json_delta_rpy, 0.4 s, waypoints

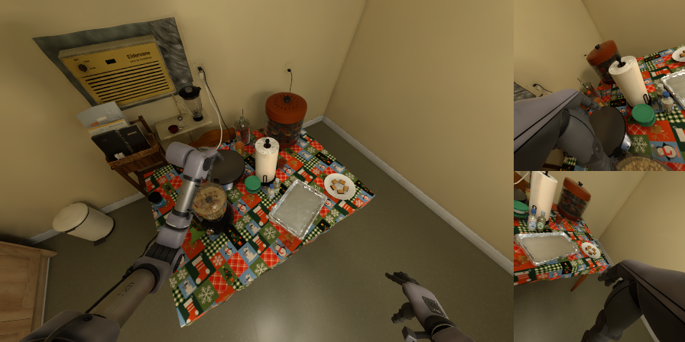R 360 -386 326, 0 0 -100, 100 0 0, 96, tips 15 -12 123, 26 105 124, 5 106 125, -16 106 122, -40 102 103. L 585 354 383, 1 -3 -100, -100 -4 -1, 72, tips 15 12 123, 26 -105 125, 5 -44 74, -11 -40 66, -27 -38 59. Base. Head 20 55. Camera 228 25 995, 54 20 -82, 34 -94 0

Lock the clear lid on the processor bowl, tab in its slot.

{"left": {"position": {"x": 2.0, "y": 3.6, "z": -7.2}, "rotation": {"roll": 0.8, "pitch": 1.1, "yaw": -7.1}, "grip": 0.56, "thumb": {"thumb_x": 0.1, "thumb_y": -14.4, "thumb_z": 1.5}, "index": {"index_x": -1.2, "index_y": 11.9, "index_z": 1.1}, "middle": {"middle_x": 0.0, "middle_y": -0.3, "middle_z": -0.2}, "ring": {"ring_x": -0.2, "ring_y": -0.1, "ring_z": -0.8}, "little": {"little_x": -0.4, "little_y": -0.5, "little_z": -0.5}}, "base": {"forward": 0.0, "left": 0.3, "turn_left": 0.0}, "head": {"pan": -0.1, "tilt": 0.0}}
